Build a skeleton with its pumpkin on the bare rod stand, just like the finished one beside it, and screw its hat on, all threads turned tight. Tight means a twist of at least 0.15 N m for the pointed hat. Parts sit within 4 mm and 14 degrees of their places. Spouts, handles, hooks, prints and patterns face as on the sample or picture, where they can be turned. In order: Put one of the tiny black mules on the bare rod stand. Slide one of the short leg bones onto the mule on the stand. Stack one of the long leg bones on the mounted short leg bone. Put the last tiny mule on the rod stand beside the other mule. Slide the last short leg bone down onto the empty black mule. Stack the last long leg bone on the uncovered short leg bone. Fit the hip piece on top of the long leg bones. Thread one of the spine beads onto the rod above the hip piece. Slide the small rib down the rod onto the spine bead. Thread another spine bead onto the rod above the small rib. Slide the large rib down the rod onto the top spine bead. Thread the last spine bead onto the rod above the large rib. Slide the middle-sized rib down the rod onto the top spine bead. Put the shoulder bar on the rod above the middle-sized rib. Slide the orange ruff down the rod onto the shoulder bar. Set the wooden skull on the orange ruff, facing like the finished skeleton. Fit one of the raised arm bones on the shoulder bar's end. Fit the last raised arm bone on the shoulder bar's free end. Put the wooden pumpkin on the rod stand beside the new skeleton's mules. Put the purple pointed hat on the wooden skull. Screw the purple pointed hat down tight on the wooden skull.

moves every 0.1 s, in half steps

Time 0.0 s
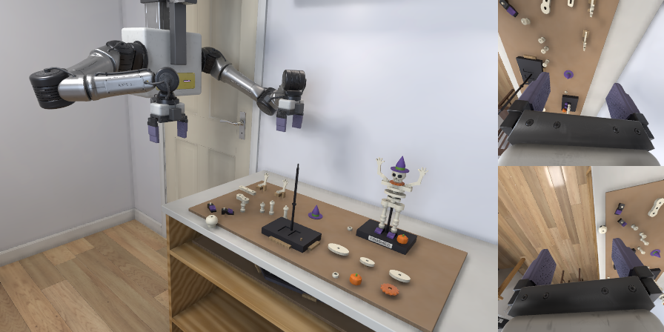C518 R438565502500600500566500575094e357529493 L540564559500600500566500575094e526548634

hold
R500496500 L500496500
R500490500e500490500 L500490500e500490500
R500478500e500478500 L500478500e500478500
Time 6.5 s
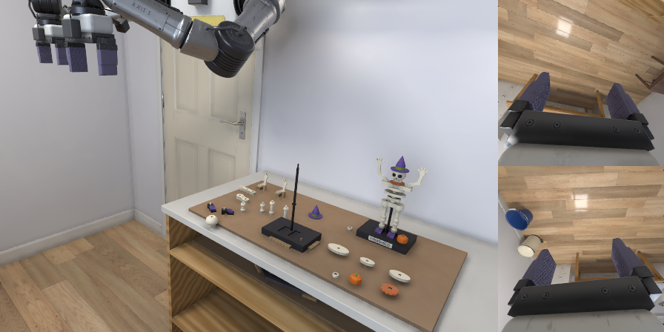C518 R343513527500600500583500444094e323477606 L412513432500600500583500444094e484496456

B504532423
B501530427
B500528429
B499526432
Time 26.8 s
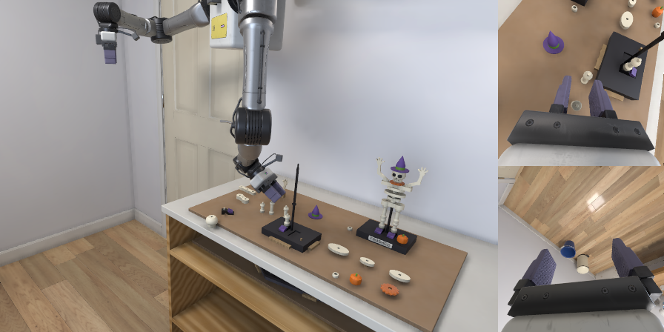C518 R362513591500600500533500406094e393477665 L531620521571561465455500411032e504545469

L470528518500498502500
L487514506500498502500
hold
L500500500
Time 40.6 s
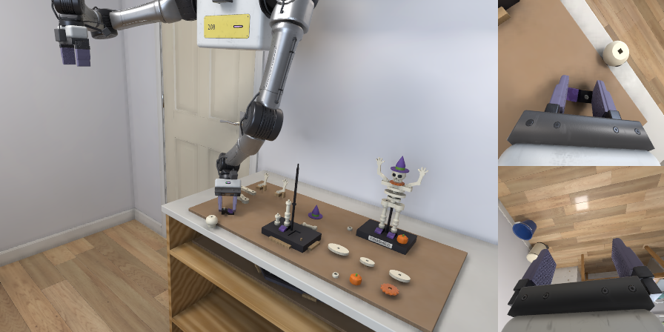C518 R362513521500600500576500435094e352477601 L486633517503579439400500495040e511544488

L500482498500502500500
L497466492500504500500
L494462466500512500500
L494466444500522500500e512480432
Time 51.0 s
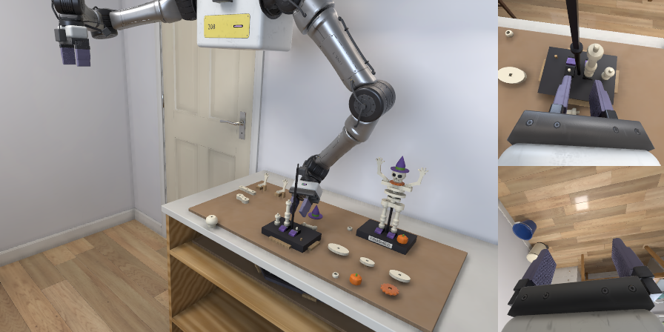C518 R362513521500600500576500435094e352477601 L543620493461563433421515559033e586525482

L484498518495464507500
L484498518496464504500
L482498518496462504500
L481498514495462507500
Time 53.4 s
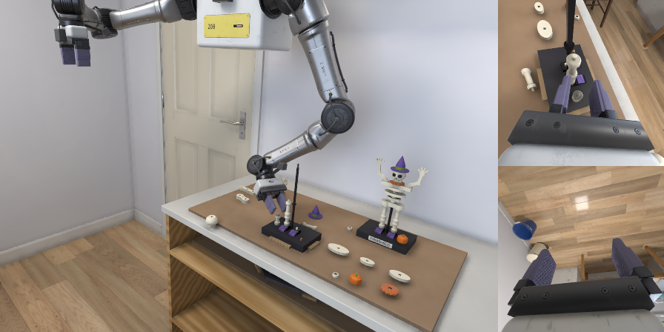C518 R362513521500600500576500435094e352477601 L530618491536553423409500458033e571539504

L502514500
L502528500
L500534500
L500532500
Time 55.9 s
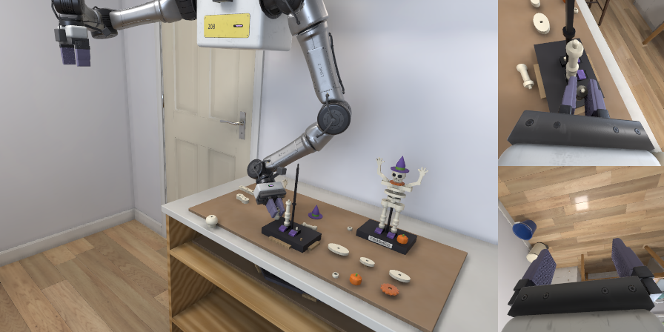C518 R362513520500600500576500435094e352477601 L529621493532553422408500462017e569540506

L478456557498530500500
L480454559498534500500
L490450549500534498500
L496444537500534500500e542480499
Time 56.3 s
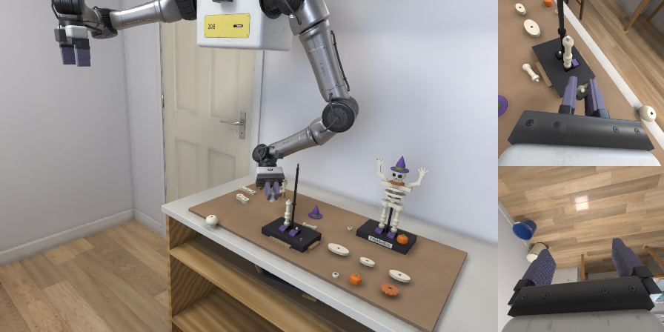C518 R362513521500600500576500435094e352477601 L525612504515553417402500482017e574538507

L503440526498536500500e549472492
L508440521498538500500
L509442511500538500500
L513444505500538500500
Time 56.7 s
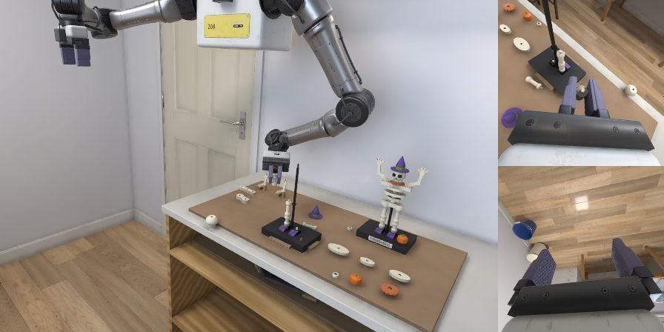C518 R362513521500600500576500435094e352477601 L526597510490553416401500512017e584532502

L518446500498538500500
L520448496498538500500
L521452492500538500500
L523456487500538500500
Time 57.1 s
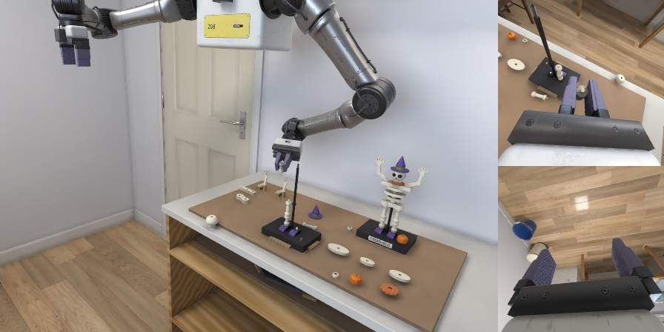C518 R362513521500600500576500435094e352477601 L530587510469553421407500537017e593522491

L524460483500536500500
L526466481500536500500
L529472475500536502500
L531478470500538502500
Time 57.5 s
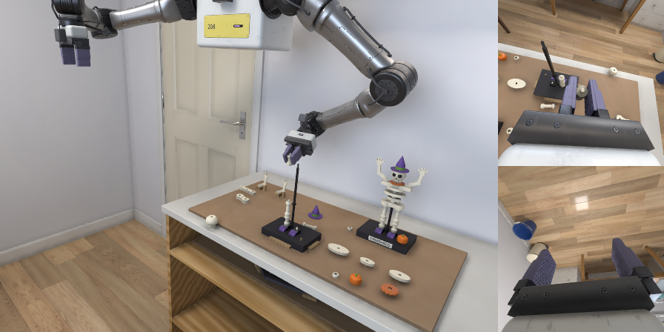C518 R362513521500600500576500435094e352477601 L535579506449553433421500561017e599510478

L531486468500538500500
L530492466498538500500
L530496464500536500500
L530502462500536500500
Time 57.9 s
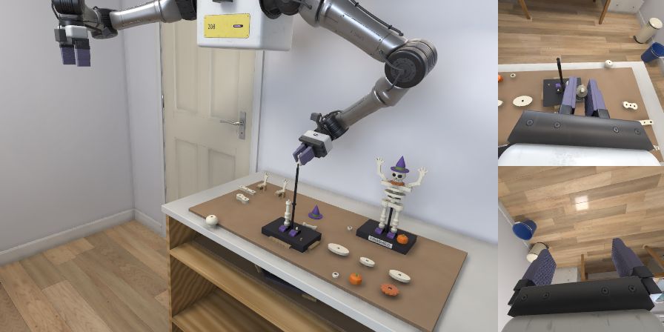C518 R362513521500600500576500435094e352477601 L543576498430553452444500583017e602497466

L528510463500538500500
L526516465500538500500
L522522463500536500500
L520528466500536500500
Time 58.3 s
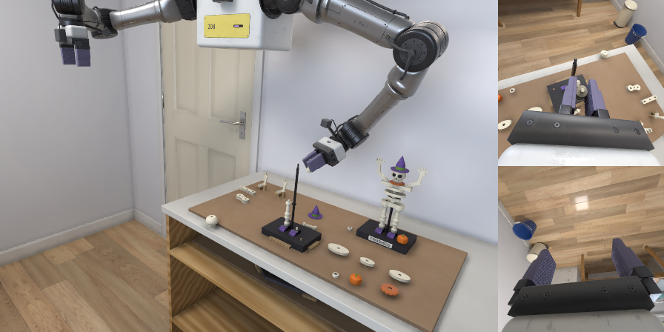C518 R362513521500600500576500435094e352477601 L548578491420553471466500594017e602488458

L518534468500538500500
L515540470500538500500
L511546473500536498500
L507550475500536498500
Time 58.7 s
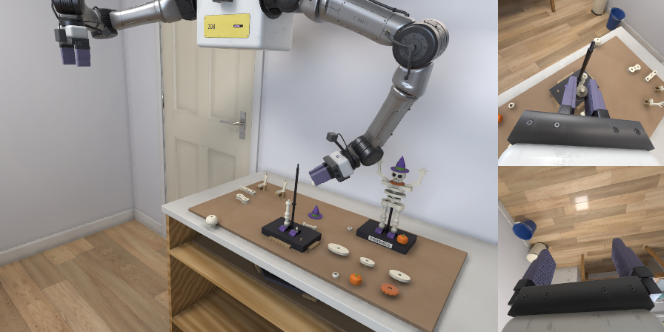C518 R362513521500600500576500435094e352477601 L552586484415553495494500600017e599488455

L503554477500538500500e470532483
L500558480500538500500e462542482
L496562482500536500500
L494566487500536500500
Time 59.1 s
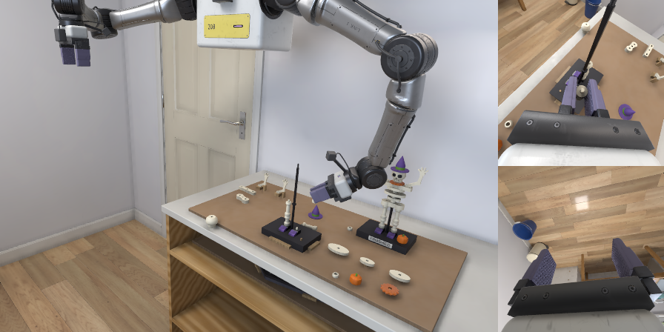C518 R362513521500600500576500435094e352477601 L552600479418553521525500597017e592496452

L487568491500536500500
L475566497500534498500
L465558512500530498500e441554495
L458550523500526500500e437550493
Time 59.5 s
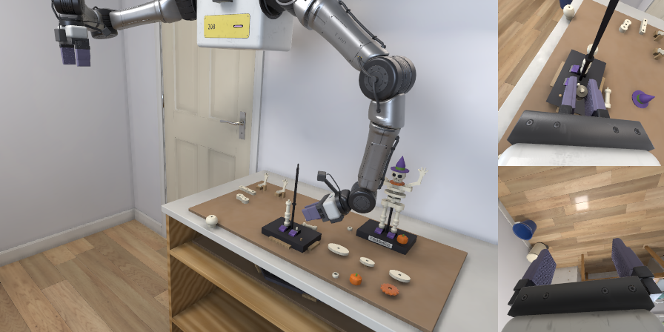C518 R362513521500600500576500435094e352477601 L548614479426553541549500587017e580509451

L462542522500520500500e445540496
L474532517500512498500e462530502
L489516509e482514504
Le496504500
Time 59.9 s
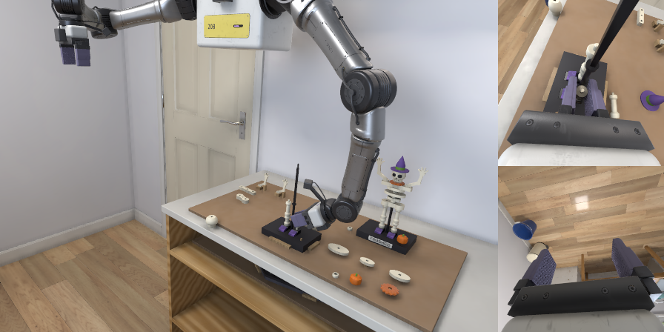C518 R362513521500600500576500435094e352477601 L541621482431553549557499582017e572515451

hold
hold
hold
L500502502
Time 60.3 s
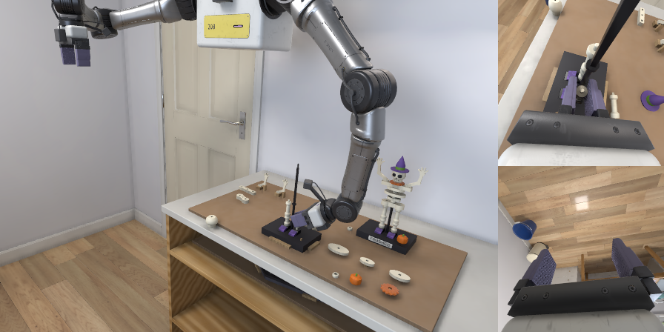C518 R362513521500600500576500435094e352477601 L542621482431553549557499582017e572515451

L500504502
L500506500
L500510498498500500500
L500510500
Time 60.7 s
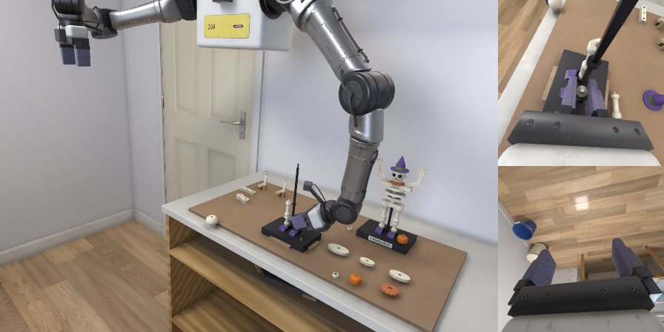C518 R362513521500600500576500435094e352477601 L542623482430553548557500582017e571517452

L500510502
L500506500
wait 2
L500500500500500500512
hold
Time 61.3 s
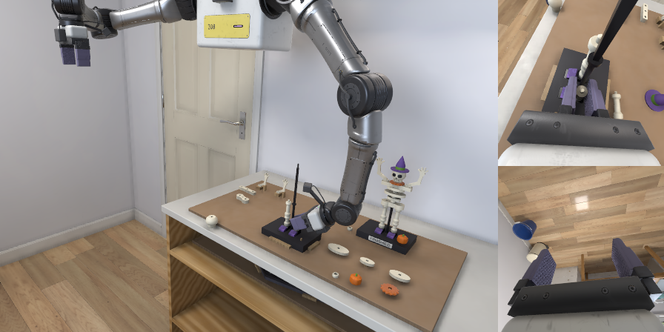C518 R362513521500600500576500435094e352477601 L542624482430553548557500582017e571518453

hold
hold
hold
hold
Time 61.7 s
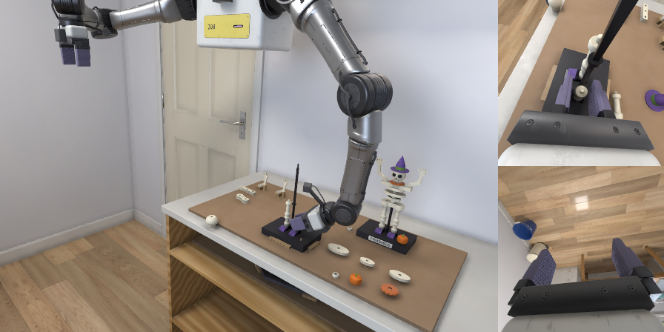C518 R362513521500600500576500435094e352477601 L542624482430553548557500582029e570518453

R502504502 L504498498
R509514511500504498500 L513488490
R520530520499508494500 L524480485500500502500
R532552533501512490500 L531474490497496506500
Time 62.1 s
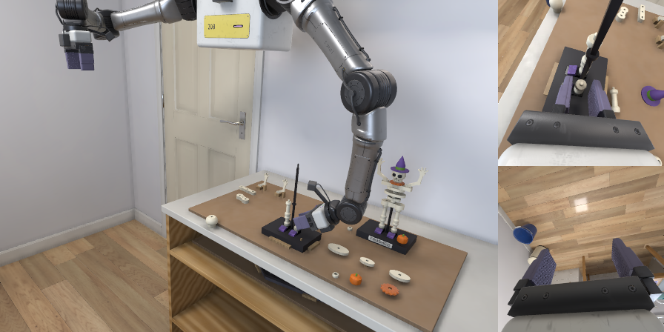C518 R364517523502600500574498432094e352478604 L544622481430553548557501582029e572516452

R543568543501518488500 L530474503495492509500
R550576551502524484500 L525478523493490511500
R550576553502526482460 L509482541490486515500
R550576551502528480460 L494484557484480518500
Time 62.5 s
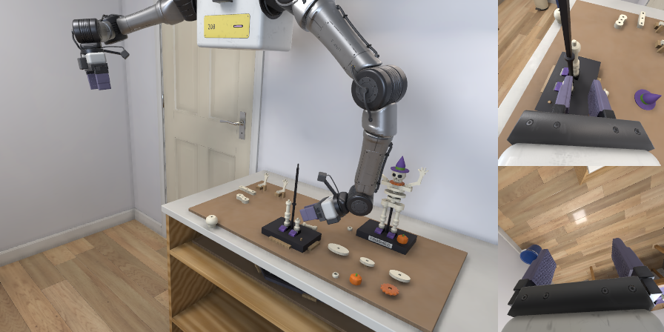C518 R375534535515599500559491420094e356481614 L549616487421548537548512587029e579513455

R548574549500530480460 L483482562482476518500
R548570547500532478460 L474480557480474516500
R545566545501532478460 L470482554479474512496
R543564541502530480460 L469482550479472508500
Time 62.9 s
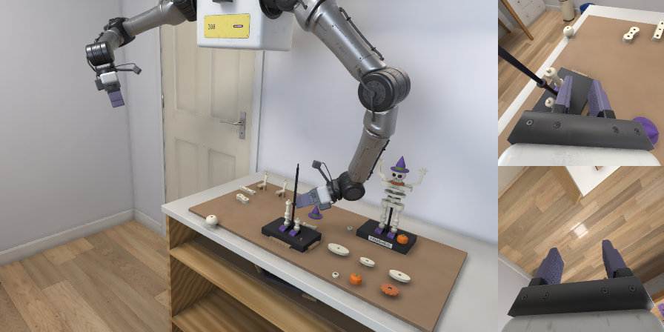C518 R384548543529596496539484409065e360483624 L544613498412544517531528591029e587515464

R541564540502530480500 L467482546479472506500
R539562540501530478500 L467482546478472502500
R539560540501530478500 L467484544479470496500
R539558540500530480500 L469484544481470490500
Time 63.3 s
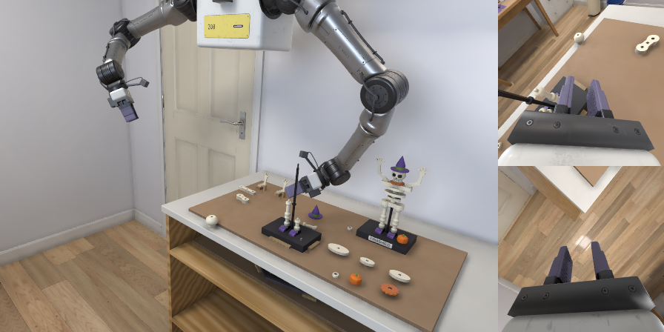C518 R394563553543589488511481402034e364484630 L536609509411544487509545589025e592517475

R541558538500530480500 L469484542482472486500
R541560538502532480500 L468486540486474481500
R540560536502532480500 L468486540488474479500e506514550
R539560538502530480500 L470486540489476475500
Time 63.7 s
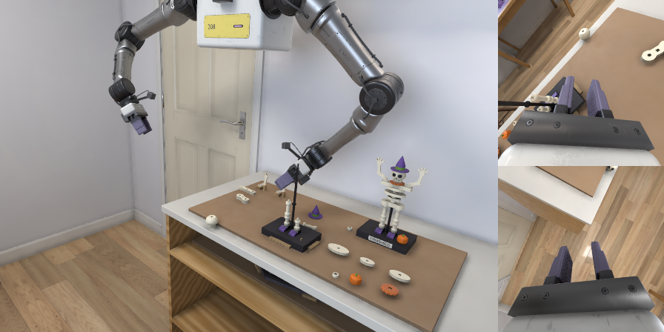C518 R403576562553582477485482403034e367486634 L529605517424554465499553585025e594520486

R539562540502530480500 L470488540493480471500
R541564542500530480500e517524508 L470488540497482470500
R543566541500530480500 L468488540500484468500
R541568544502530480500 L468488538504488467500
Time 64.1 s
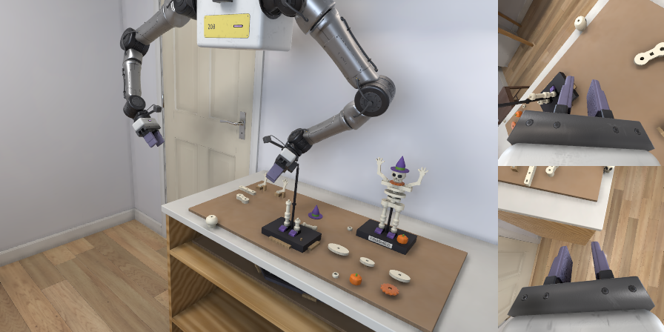C518 R411589569558574466464486408034e372492636 L523603525441567455500555584025e594523498

R545572545501530478500 L470488538506492467500
R548574547502530480500 L470488538510494465500
R548574549502528482500 L466488540514496466500
R544572547500524484500 L466486540516498468500
